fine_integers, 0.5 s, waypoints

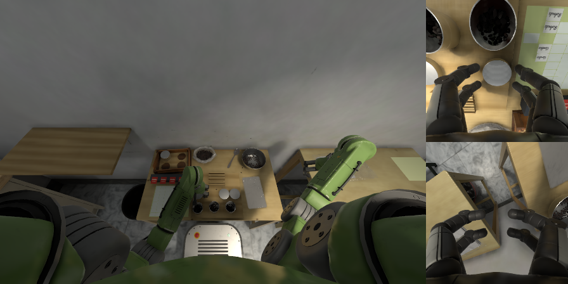R 367 -494 189, 0 0 -100, 43 90 0, 34, tips 18 -25 131, 18 25 131, -18 25 130, -18 -25 130. L 326 84 40, -1 1 -100, 1 100 1, 60, tips 18 38 147, 18 -38 147, -18 -38 147, -18 38 147. Base. Head 0 55. Camera 104 -1 855, 57 0 -82, 0 -100 0
36731,-49363,18878,6939,30619,65,3399,1848,-2504,13087,1842,2495,13079,-1842,2495,13039,-1842,-2527,13045,32622,8447,3975,-103,-31359,-91,5984,1833,3794,14666,1842,-3789,14659,-1842,-3786,14659,-1842,3796,14672,0,0,0,-24,9591

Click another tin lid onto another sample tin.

36751,-49378,18856,6940,30621,69,3415,1847,-2502,13088,1842,2517,13088,-1842,2517,13048,-1842,-2552,13055,32620,8389,2349,-108,-31405,-62,5972,1834,3759,14668,1842,-3818,14660,-1842,-3814,14661,-1842,3804,14665,4,-1,1,-26,9590
